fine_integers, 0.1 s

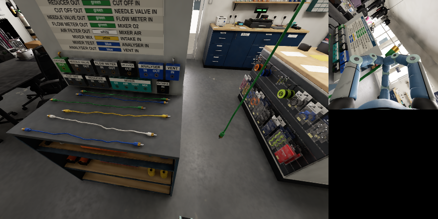R 450 31 663, 52 84 16, 68 -52 51, 0, tips 0 -6 134, 7 4 128, -3 10 134. Base. Head 12 44. Camera 64 227 543, 71 15 -69, 21 -98 0
44989,3110,66281,-13006,-12837,-20977,14,0,-570,13376,726,370,12848,-338,980,13448,0,0,0,2067,7655

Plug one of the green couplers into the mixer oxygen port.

44984,3111,66296,-13006,-12841,-20977,1480,0,1434,11576,-904,-575,11352,1866,-1108,10649,9,-3,0,2067,7655
